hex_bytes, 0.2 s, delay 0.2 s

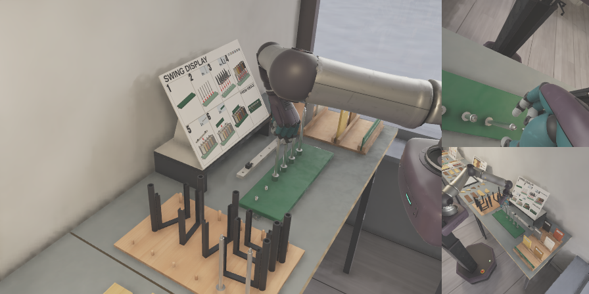R 181 603 1035, -19 95 23, 61 30 -74, 21, tips 15 22 124, 15 72 125, 6 43 73, -10 40 65, -22 40 58. Base. Camera 773, 1 53 85, 100 -1 0

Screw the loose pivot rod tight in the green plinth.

80A80281179F7FE53CC8E8008008008008008008008008008008008008027F880C800800800
